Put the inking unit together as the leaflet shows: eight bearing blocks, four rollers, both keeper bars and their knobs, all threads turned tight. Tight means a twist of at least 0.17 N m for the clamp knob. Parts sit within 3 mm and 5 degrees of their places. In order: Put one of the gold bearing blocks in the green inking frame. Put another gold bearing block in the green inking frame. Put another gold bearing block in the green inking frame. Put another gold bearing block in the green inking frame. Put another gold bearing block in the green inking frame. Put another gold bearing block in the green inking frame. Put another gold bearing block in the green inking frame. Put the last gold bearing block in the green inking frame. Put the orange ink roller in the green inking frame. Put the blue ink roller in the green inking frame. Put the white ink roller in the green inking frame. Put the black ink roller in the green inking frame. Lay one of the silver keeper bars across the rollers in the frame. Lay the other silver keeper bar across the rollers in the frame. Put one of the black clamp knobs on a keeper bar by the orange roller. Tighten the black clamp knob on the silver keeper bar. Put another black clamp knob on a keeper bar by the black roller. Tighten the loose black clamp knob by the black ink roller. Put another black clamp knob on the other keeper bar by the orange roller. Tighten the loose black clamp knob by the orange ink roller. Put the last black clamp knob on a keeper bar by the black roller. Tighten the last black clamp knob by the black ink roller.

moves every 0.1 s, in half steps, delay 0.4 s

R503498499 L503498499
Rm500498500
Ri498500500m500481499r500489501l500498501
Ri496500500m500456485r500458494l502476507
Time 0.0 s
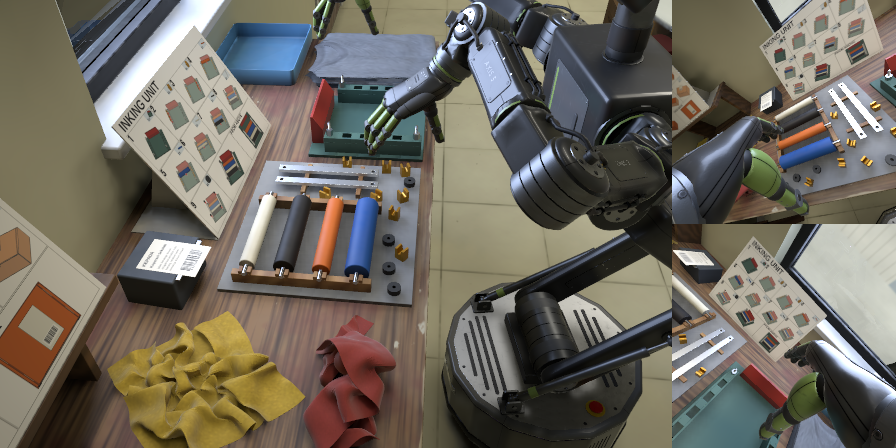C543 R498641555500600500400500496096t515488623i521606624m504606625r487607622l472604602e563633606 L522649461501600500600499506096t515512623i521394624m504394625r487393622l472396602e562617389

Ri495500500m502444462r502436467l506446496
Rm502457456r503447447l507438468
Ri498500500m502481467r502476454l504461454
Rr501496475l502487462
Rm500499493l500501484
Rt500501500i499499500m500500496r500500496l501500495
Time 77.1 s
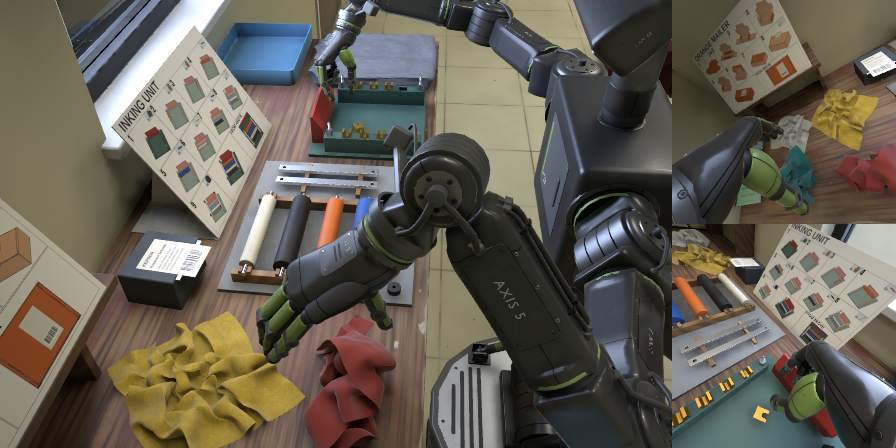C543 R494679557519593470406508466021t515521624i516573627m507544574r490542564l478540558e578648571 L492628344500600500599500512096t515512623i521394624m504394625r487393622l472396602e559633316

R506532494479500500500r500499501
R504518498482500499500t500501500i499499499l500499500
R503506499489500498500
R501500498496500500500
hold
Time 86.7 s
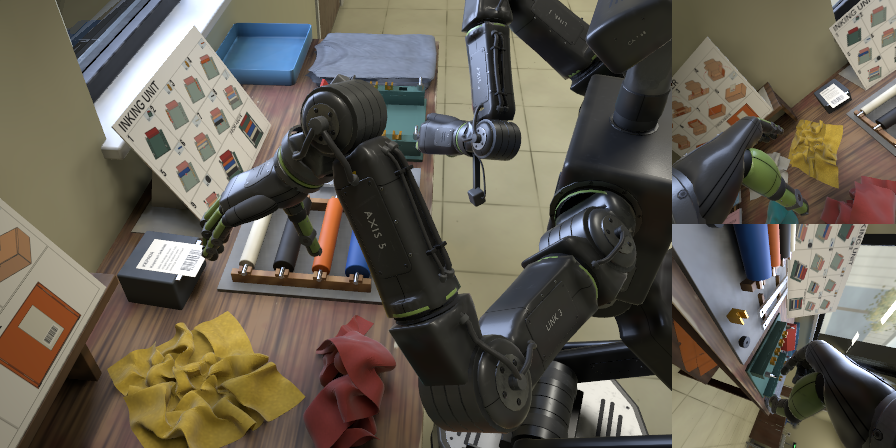C543 R545678501523558579404500528022t515521624i516572626m506544574r490540566l478539559e566602515 L471628380500600500598500481096t515512623i521394624m504394625r487393622l472396602e527633333

hold
hold
hold
hold
R495494497488494505500e518482506
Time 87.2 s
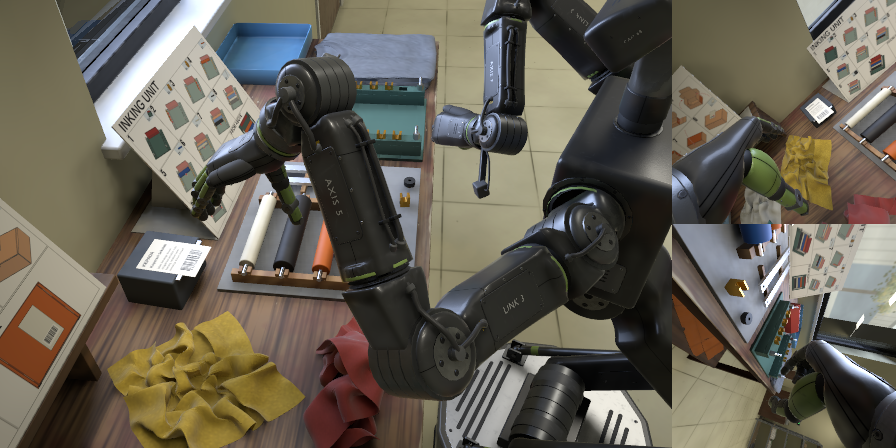C543 R553678505531558576407500538022t515521624i516572626m506544574r490540566l478539559e575602518 L467628393500600500596500471096t515512623i521394624m504394625r487393622l472396602e517633340

R485490489476488509500e537468517
R474490481471486511500e534480525
R462492473469486510500e523498532
R450494466467486509500e511518537
R447498464467486509500e501530538
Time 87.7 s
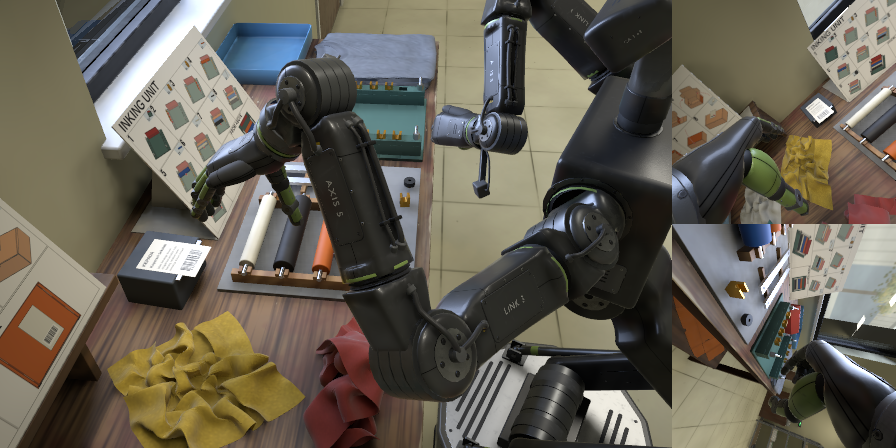C543 R551678504527562573406500535022t515521624i516572626m506544574r490540566l478539559e579599519 L467628393500600500596500471096t515512623i521394624m504394625r487393622l472396602e517633340

R447502464468486507500
R447506467468486507500
R451518469468486507500
R456530472468488507500
R468540479466486506500
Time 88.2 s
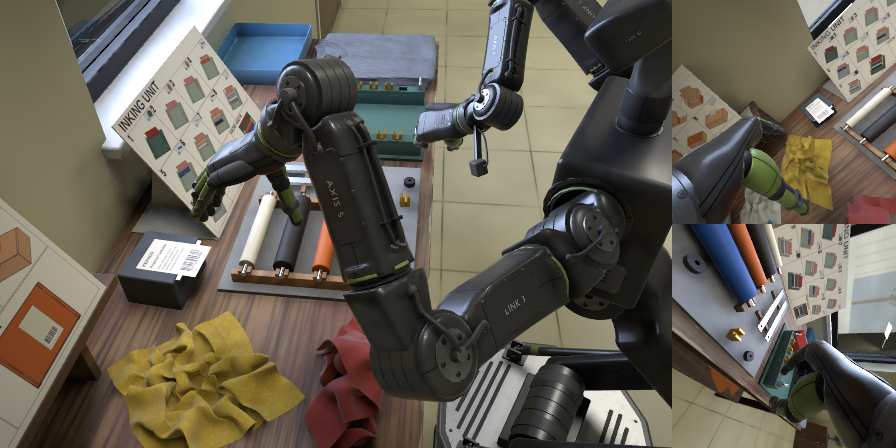C543 R539678495513583555402501522022t515521624i516572626m506544574r490540566l478539559e581603529 L467628393500600500596500471096t515512623i521394624m504394625r487393622l472396602e517633340

R481544489467486504500
R492540498467486504500
R499532502466486503500
R502520504467486502500
R504510505469488501500e542532543
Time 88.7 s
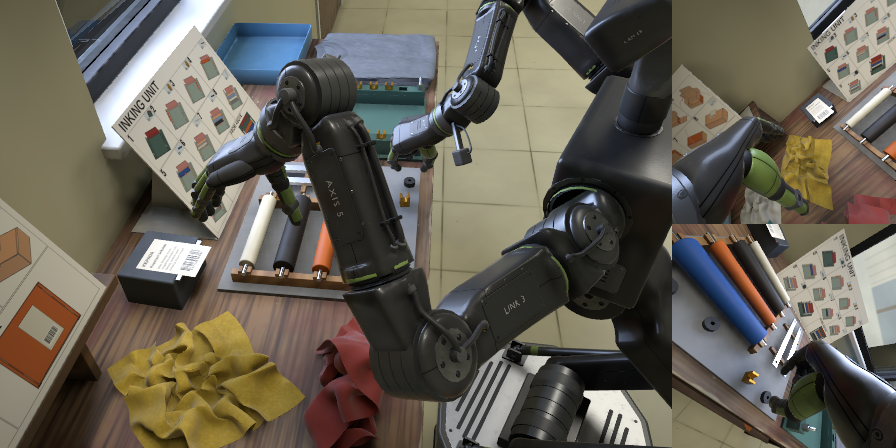C543 R526686487503596529400501509022t515521624i516572626m506544574r490540566l478539559e581615538 L467628393500600500596500471096t515512623i521394624m504394625r487393622l472396602e517633340

R502502504481492501500
hold
hold
hold
R503514499500502500500t499505500i499494500
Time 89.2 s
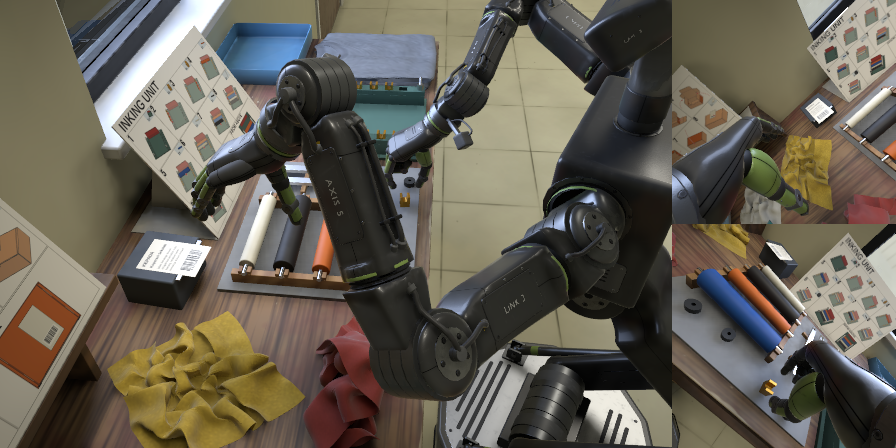C543 R525692487500600502400500497022t515521624i516572626m506544574r490540566l478539559e590625550 L467628393500600500596500471096t515512623i521394624m504394625r487393622l472396602e517633340

R503526499
R503528499498502499500t500505500i500494500
R503524499t500505500i500493500
R503518499t500504500i500494500
R503510499t500504500i500493500
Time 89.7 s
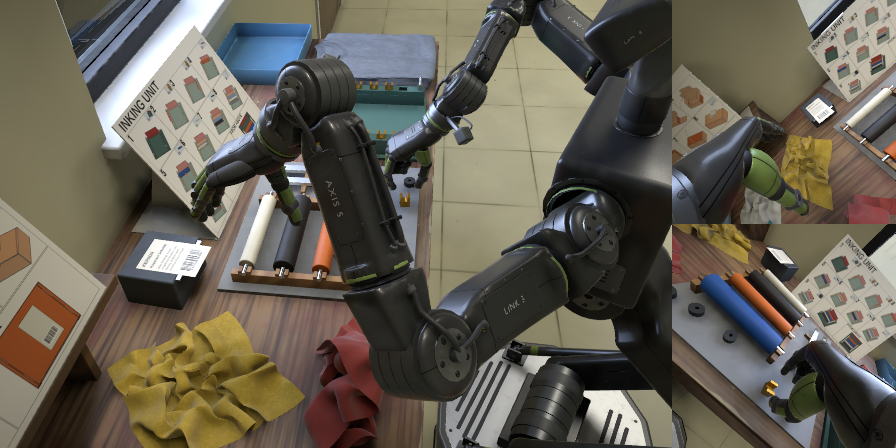C543 R525694486500600501400500497018t515523624i515570626m506544574r490540566l478539559e589627551 L467628393500600500596500471096t515512623i521394624m504394625r487393622l472396602e517633340

R503504499t500504500i501493500
Rt500501500i500497499
Rt501507498i502491497m500500499r500500499l501500499
Rt501514496i502486495m500500497r500500497l501500497
R502496501t502518494i503483493
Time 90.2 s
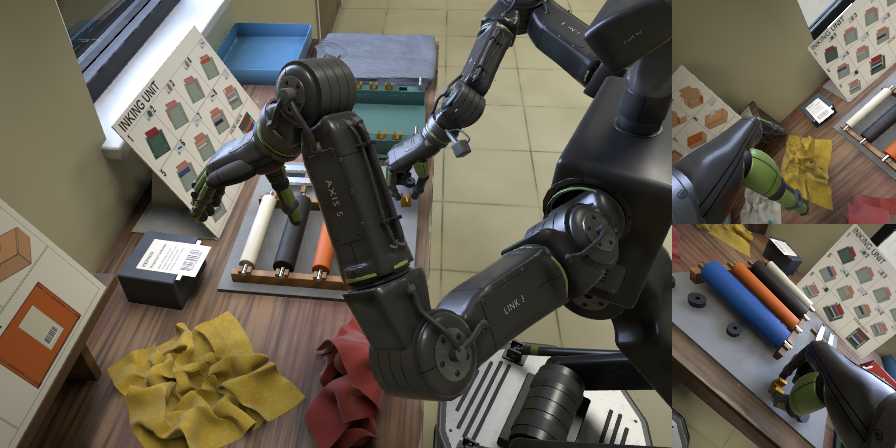C543 R525700486501600500400501498008t515529625i515562626m506544574r490540566l478539559e588630551 L467628393500600500596500471096t515512623i521394624m504394625r487393622l472396602e517633340

R502476501500502500500m500500497r500500497
R501452505498504499500t502518494i503482493m500500497r500500497l501500498
R503426518497504498500m500500497l501501498e531456506
R505412535495502497500t502517495i503482494m500500497r500500497l501501498e549452512
R504422560495502497500m500500497r500500497l500500498
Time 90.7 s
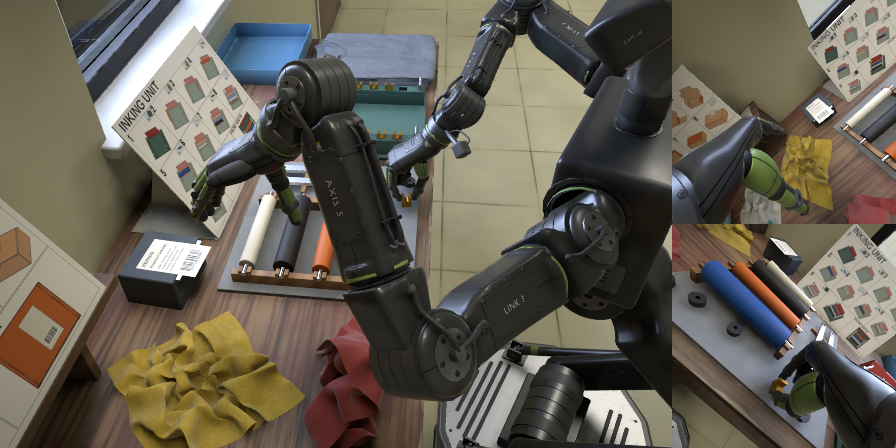C543 R525699486501600500400501498006t515530624i516560625m507544572r490540564l479539557e588629551 L467628393500600500596500471096t515512623i521394624m504394625r487393622l472396602e517633340

R507444583496504495500
R507468599496504495500t502518494m500500497r500501497l500500498
R506486605495504497500
R508498606495504497500
R508500606496504495500m500500497r499501499l500501499e557522521
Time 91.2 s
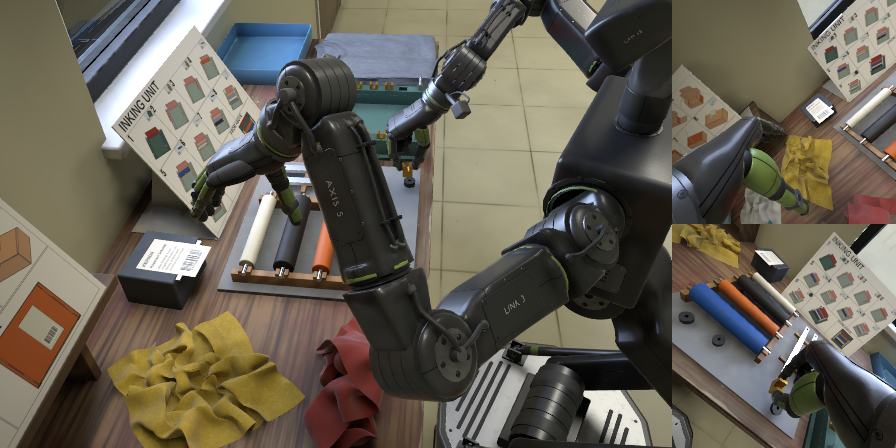C543 R526682493503600497400503501006t515530624i516560626m507544568r490540560l479540554e598621554 L467628393500600500596500471096t515512623i521394624m504394625r487393622l472396602e517633340

R508498606498504496500e549518515
R508496606497504498500e546518513
R510498607495504497500t502517495m500501499r500501499l500501499
R510498607
R510500607498502496500
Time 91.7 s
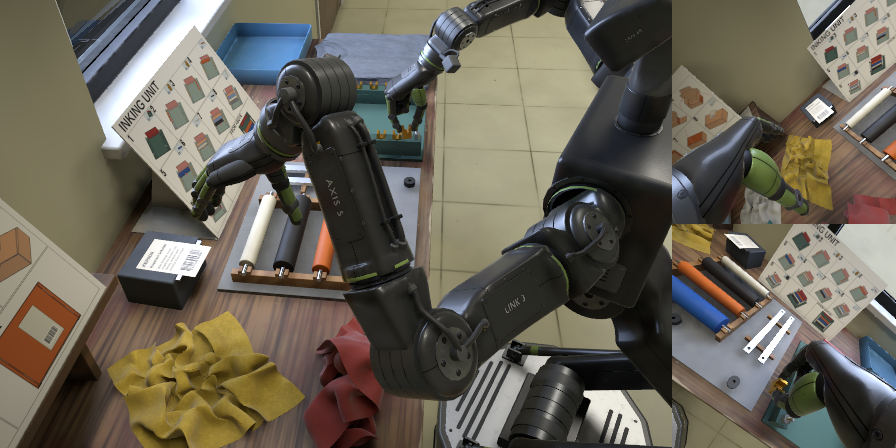C543 R528678524506599491400507505006t515530624i516560626m507544564r490541557l479540552e618628562 L467628393500600500596500471096t515512623i521394624m504394625r487393622l472396602e517633340

R508498606496504495500
R509498604495504497500
R509498604497504498500e495508501
R508502606497504498500e487504499
R508506602498504496500
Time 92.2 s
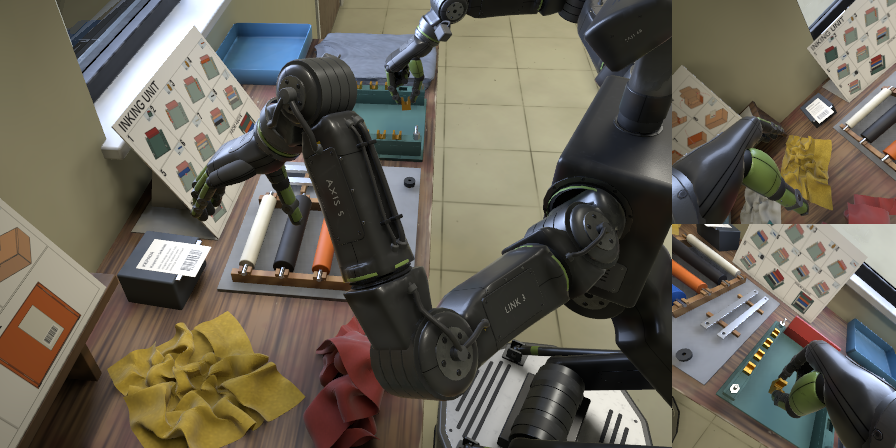C543 R530678550508599488401509507007t515530624i516560626m507545562r490542556l478542551e625633564 L467628393500600500596500471096t515512623i521394624m504394625r487393622l472396602e517633340

R507522587498504496500
R506536570497504498500
R504536541495504497500
R503528518
R501512503498502499500
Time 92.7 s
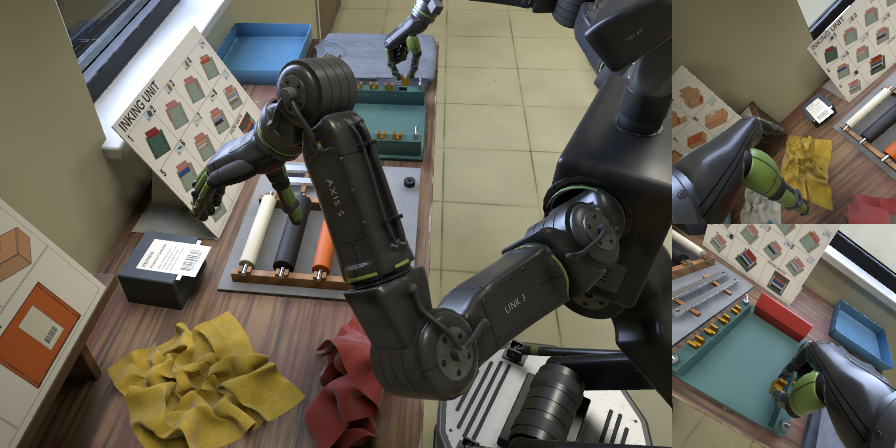C543 R532680580511598482401514511007t515530624i516560626m507545562r490542556l478542551e621637565 L467628393500600500596500471096t515512623i521394624m504394625r487393622l472396602e517633340

R503502499
hold
hold
R498498499502502501500
R496500500502504501500
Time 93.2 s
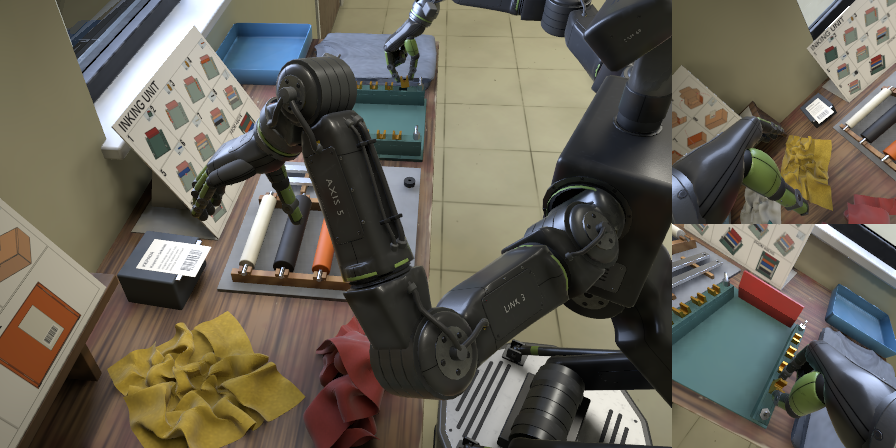C543 R532687588513597479402516512007t515530624i516560626m507545562r490542556l478542551e617640564 L467628393500600500596500471096t515512623i521394624m504394625r487393622l472396602e517633340

R497504501
R499510502
R497508505
R496502507502500501500
R499500502510500506500
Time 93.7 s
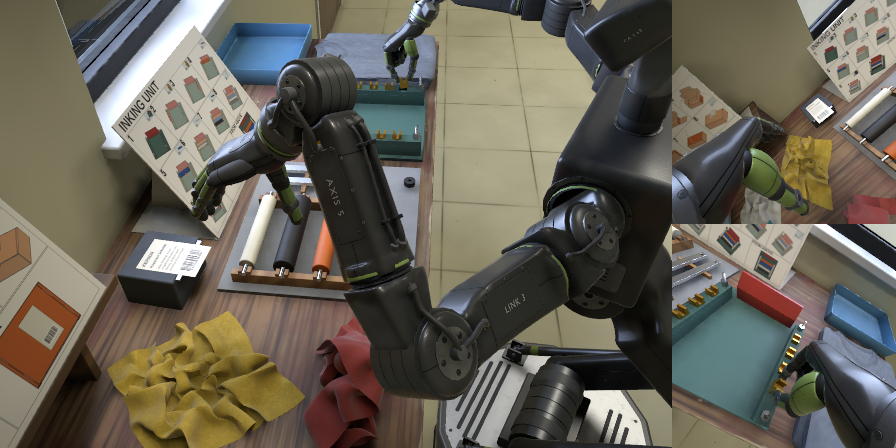C543 R532687588512597479402515514007t515530624i516560626m507545562r490542556l478542551e618640564 L467628393500600500596500471096t515512623i521394624m504394625r487393622l472396602e517633340

R506502494523500513500
R509506489528500519500e560492507
R511508485528500519500
R509502489516500512500
hold
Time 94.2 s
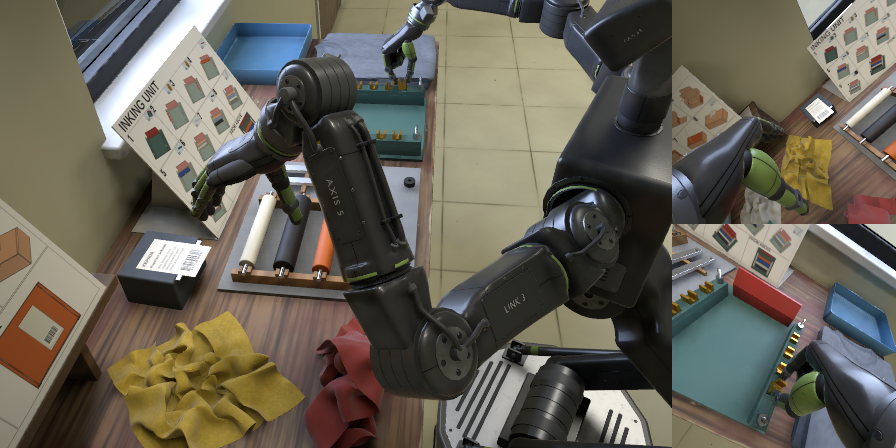C543 R531689589510598484402512515007t516530624i516559626m507545562r490542556l478542551e621641565 L467628393500600500596500471096t515512623i521394624m504394625r487393622l472396602e517633340

Rt502519494i503483494r500501500
hold
hold
R501498498
hold
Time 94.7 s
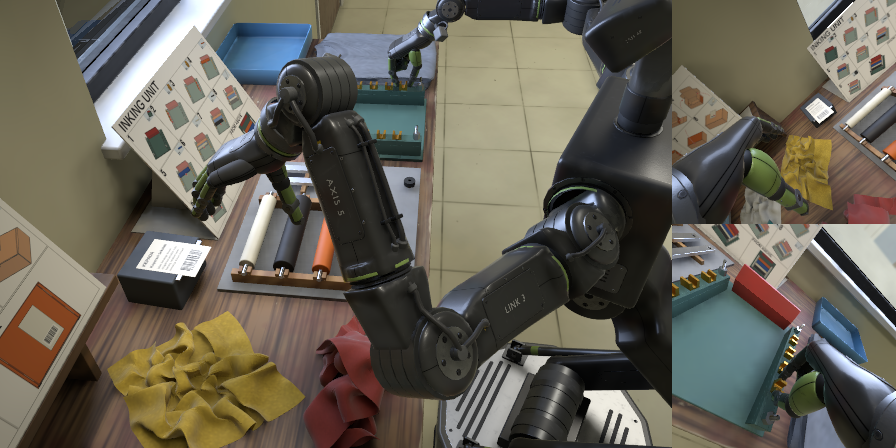C543 R532691587500600500401500516007t515530624i516559626m507545562r490542556l478542551e629640566 L467628393500600500596500471096t515512623i521394624m504394625r487393622l472396602e517633340

hold
R501498498
hold
hold
Rt501509498i501491497
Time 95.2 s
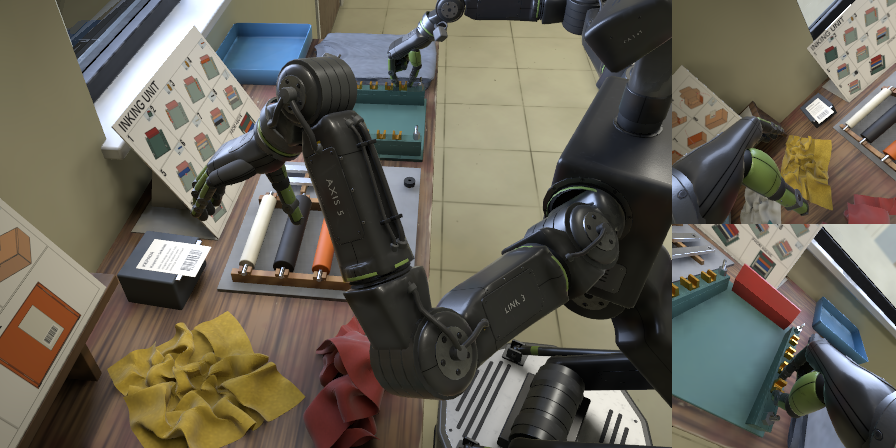C543 R532691587500600500401500516007t515530624i516560626m507545562r490543556l478542551e629640566 L467628393500600500596500471096t515512623i521394624m504394625r487393622l472396602e517633340

Rt501500500i500499500
Rt500498500i500502500
R503494499t500496500i500504500
R504490498t500490500i500512499m500500502r500499502l500499501
R505486499t500489500i500513499m500497504r500500504l501497503
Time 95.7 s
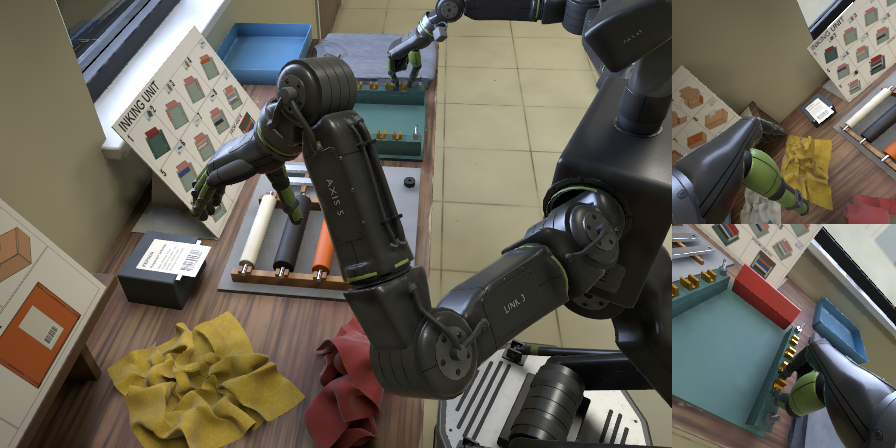C543 R532691587500600500401500516007t515530624i516560626m507545562r490543556l478542551e629640566 L467628393500600500596500471096t515512623i521394624m504394625r487393622l472396602e517633340

R504476500t500495500i500510500m500499505r500499504l500498505
R502462501i499507500m499500506r500497504
R500442500i499502500m499500506r500497504l500500502
R501432498i500499500m500500506r500499505l501500502
R501452498m500499505
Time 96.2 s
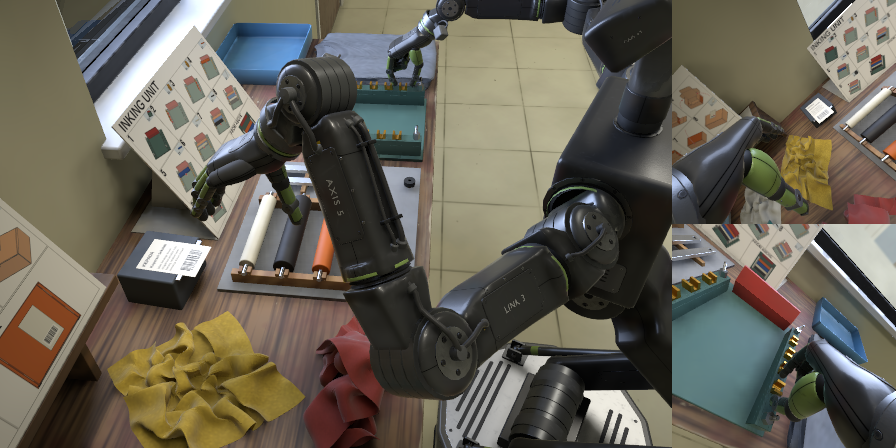C543 R533689587500600500401500516022t515519625i516570625m507544565r490542559l479540553e629639566 L467628393500600500596500471096t515512623i521394624m504394625r487393622l472396602e517633340

R503482499m500500502r500500502l500500502
Ri500499500m500500501r500500501l500500502
hold
Rl500500502
hold
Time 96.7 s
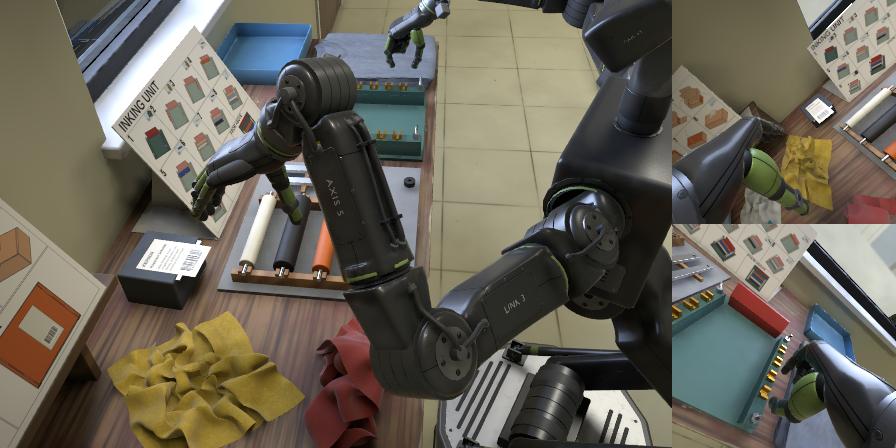C543 R532677587500600500401500516023t515520625i515574626m506543573r490540565l479539557e629636565 L467628393500600500596500471096t515512623i521394624m504394625r487393622l472396602e517633340

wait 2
R503498502
hold
R503496499
hold
Ri500502500m500500501
Rt499493501i501510501m499501510
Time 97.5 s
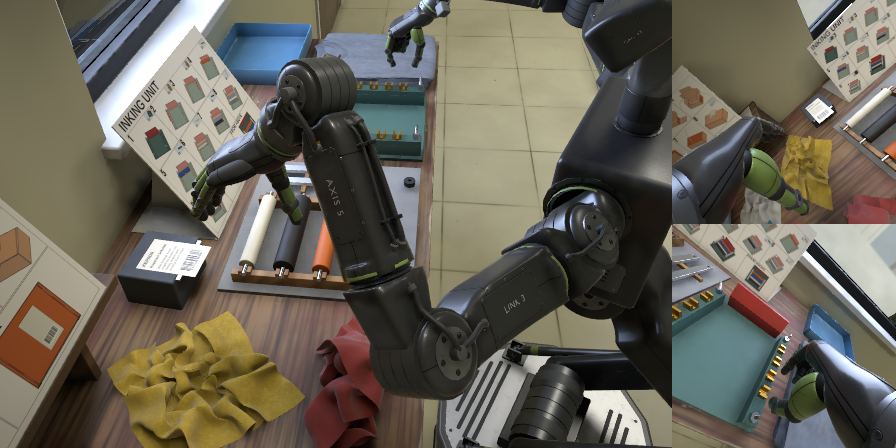C543 R532677587500600500401500516023t515520625i515573626m506543574r490540566l478539560e629636565 L467628393500600500596500471096t515512623i521394624m504394625r487393622l472396602e517633340

Rt499481501i501521501m498509532
Rt500472499i507527499m499537547
Rt500474498m500560540
Ri507513497m502547520
Ri503506499m502528503
Rm501512499
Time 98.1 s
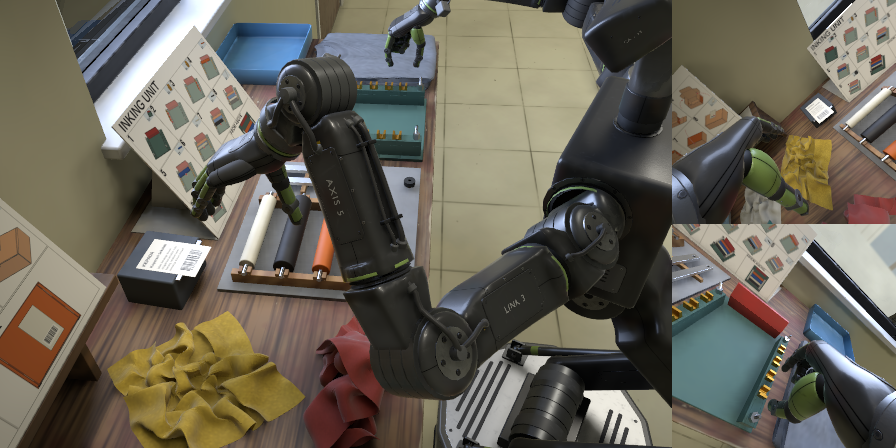C543 R532677587500600500401500516035t515514626i516583627m506544586r490540566l478539560e629636565 L467628393500600500596500471096t515512623i521394624m504394625r487393622l472396602e517633340

hold
hold
R495496481t500517502i500486501m500488500
R486492457t500518502i500485501m500488500
R477492429t500516501i500487500m500488500e490482497
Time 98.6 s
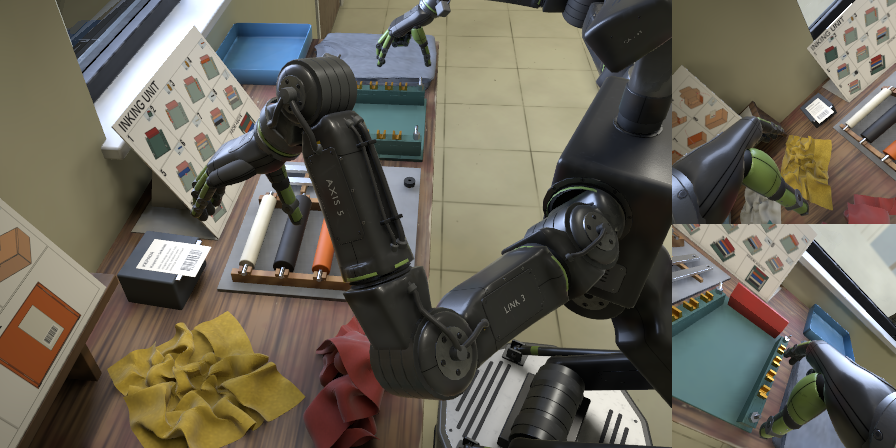C543 R532677587500600500401500516096t515488623i524606624m506604625r490540566l478539560e629636565 L467628393500600500596500471096t515512623i521394624m504394625r487393622l472396602e517633340

R470494409t500512500i500489500m500488500
R467496398t500505500i500488500m500488500
R467500398t500507500i500494500m500488500
R465500397i500495500m500495500
R465498397500498500500t500501500i500499500m500499500e456476488
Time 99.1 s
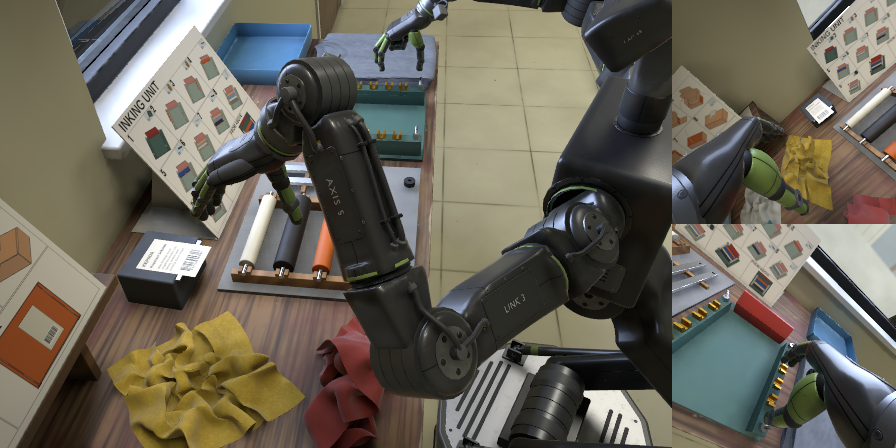C543 R528676576500600500401500516071t515506625i524590625m506593625r490540566l478539560e627633565 L467628393500600500596500471096t515512623i521394624m504394625r487393622l472396602e517633340

R467498398t501506500i500495500m500498500r500500499l501500499e449472484
R466498399t500502500i500499500r499500500l501500500e444476481
R466500399t501509499i500496500m500494499r500500498l500500498e437482477
R466500399t500498500i500501500m500499500r500500501l500500501e435478472
R469498399m500501500
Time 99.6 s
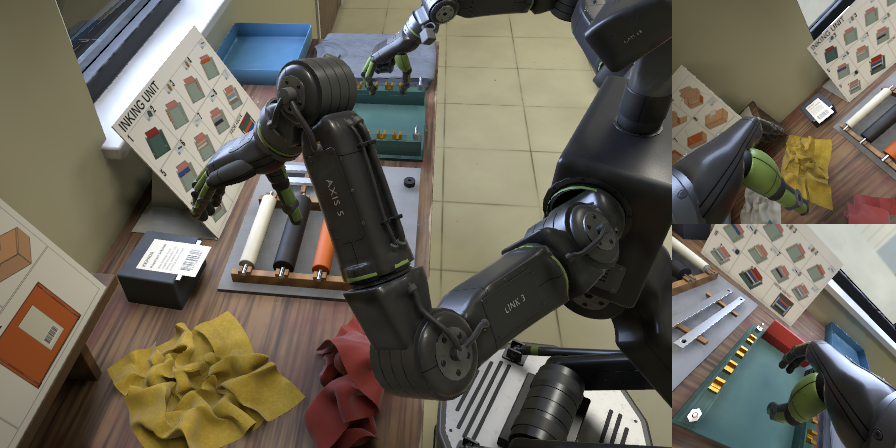C543 R519676551500600500401500516053t515513625i524581625m506581625r490540566l478539560e618629563 L467628393500600500596500471096t515512623i521394624m504394625r487393622l472396602e517633340

R469498399l500500501
R466498399t500498500
R466500399
R467498398e429482443
R469500399e430482437
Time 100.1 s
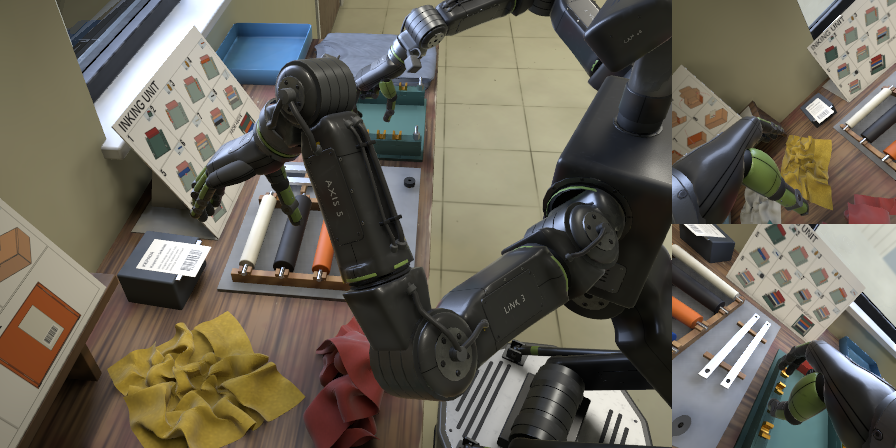C543 R509676521500600500401500515049t515515624i524579625m506579625r490540566l479539560e598622554 L467628393500600500596500471096t515512623i521394624m504394625r487393622l472396602e517633340

R468498400e432488433
R466498399e434494430
R466500399e439498425
R468502400e442502420
R468510400
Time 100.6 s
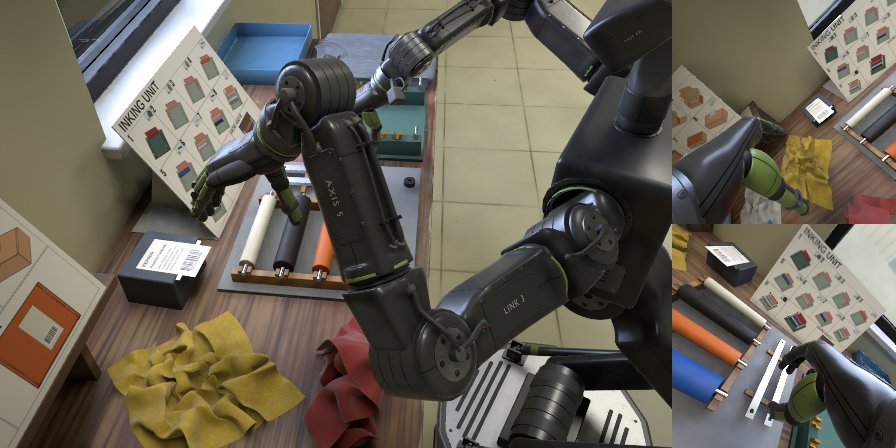C543 R500677496500600500401500515050t515514624i524579625m506580625r490540566l478539560e583619542 L467628393500600500596500471096t515512623i521394624m504394625r487393622l472396602e517633340

R469522406e444540426
R478542430500498500500e451568449
R487554455e464578470
R494546478e480560486
R500528493e490536494
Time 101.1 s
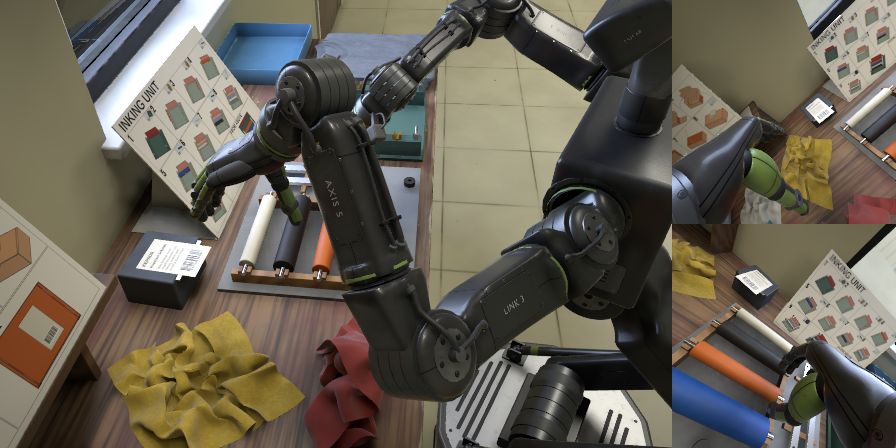C543 R490678468500600500401500515050t515514624i524579625m506580625r490540566l478539560e566619522 L467628393500600500596500471096t515512623i521394624m504394625r487393622l472396602e517633340

R503512499e497516498
Re500506500
hold
hold
hold
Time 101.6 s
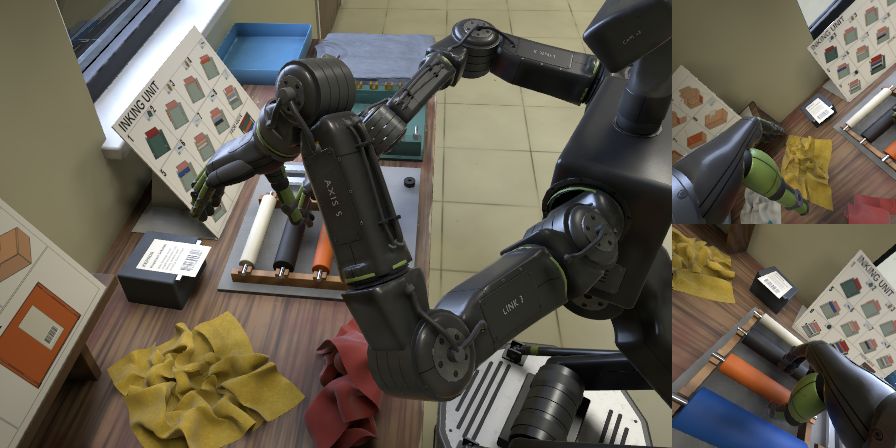C543 R486689457501600500401501514050t515514624i524579625m506580625r490540566l478539560e558635514 L467628393500600500596500471096t515512623i521394624m504394625r487393622l472396602e517633340

hold
R503514502t500505500i500495500m500495500e497520501
R503530502e495542501
R503534502t500505500i500495500m500495500e495548501
R503526502t500504500i500495500m500495500e497534501
R504518500t500504500i500495500m500495500e498524499
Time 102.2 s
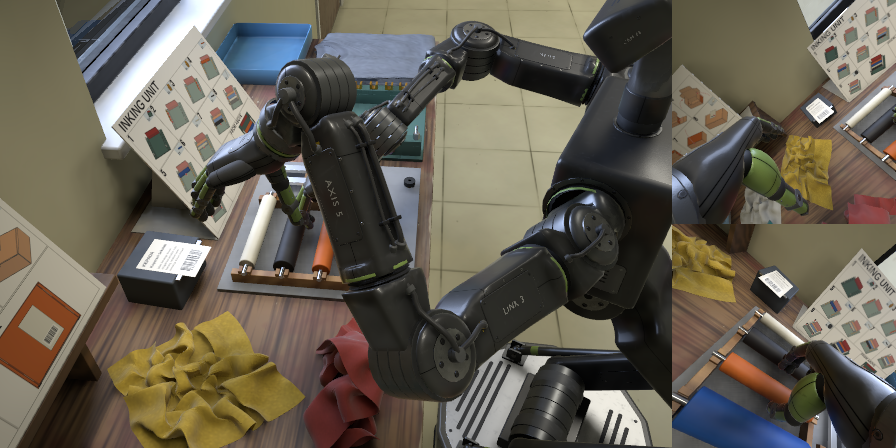C543 R486691457500600500401500514049t515514624i524579625m506579625r490540566l478539560e558637515 L467628393500600500596500471096t515512623i521394624m504394625r487393622l472396602e517633340

R503512499t500504500i500495500m500495500e498522496
R503504499t500504500i500495500m500495500e498518496
Rt500504500i500501500m500501500e499506497
Rt500505500i500501500
Rt500504499i500497499m500497499
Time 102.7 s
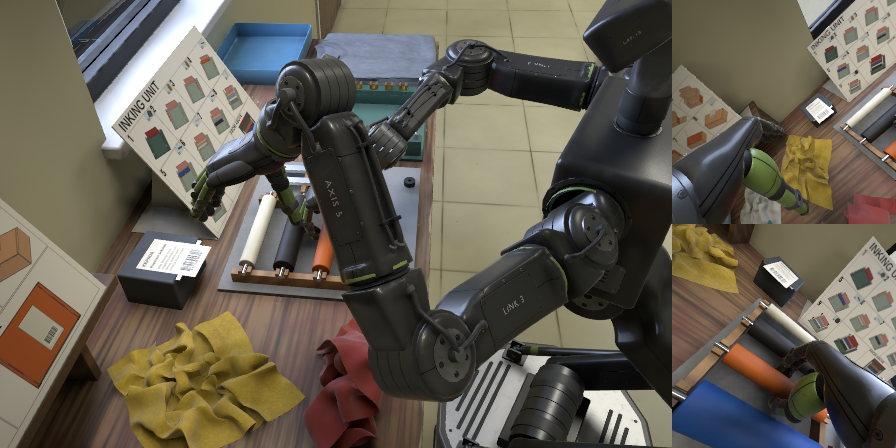C543 R486698457501600500401500514034t515521625i524571625m506571625r490540566l478539560e558646515 L467628393500600500596500471096t515512623i521394624m504394625r487393622l472396602e517633340

R502498501t500510497i499491498m500492498r500500498l501500498
Rt501516495i499487497m500489497r500500497
Rt501519495m499490497l501500497
Rr500500497
R504496500t502519495r500500497l501500497
